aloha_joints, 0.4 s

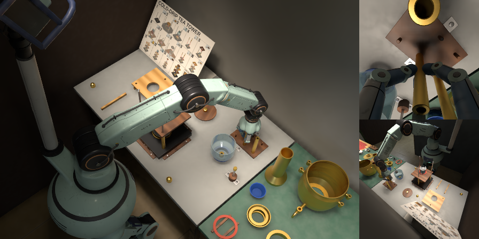R joints 22 60 64 4 49 57, 578 -241 800, 0 0 -100, 16 -99 0, 10, tips 0 -12 146, 12 7 146, -12 6 145. Torso joints 290. Base. Camera -271 -651 2256, 40 39 -83, 70 -71 1
[0.381, 1.055, 1.119, 0.063, 0.854, 0.986, 0.07, 0.000, -0.012, 0.146, 0.012, 0.007, 0.146, -0.012, 0.006, 0.145, 0.290, 0.000, 0.000, 0.000]

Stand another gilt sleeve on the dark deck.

[0.381, 1.040, 1.126, 0.063, 0.861, 0.986, 0.00, 0.000, 0.005, 0.136, -0.009, -0.005, 0.131, 0.009, -0.004, 0.131, 0.290, 0.000, 0.000, 0.000]
